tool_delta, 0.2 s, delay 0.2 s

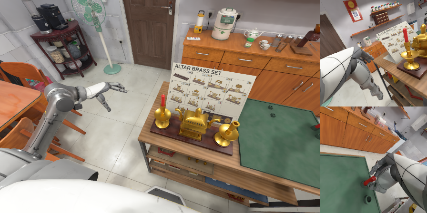R 880 563 358, 0 100 0, 85 0 53, 25, tips 15 31 134, 26 72 135, 6 72 135, -11 43 72. L -220 473 427, 44 89 13, -55 37 -75, 104, tips 9 10 133, 25 -112 135, 6 -113 135, -11 -113 131. Base. Camera 651, 0 78 63, 100 0 0

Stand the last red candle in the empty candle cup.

R500500500500500500490t501505500i500494500m500494500r500500500 L500500500500500500500 B500500500
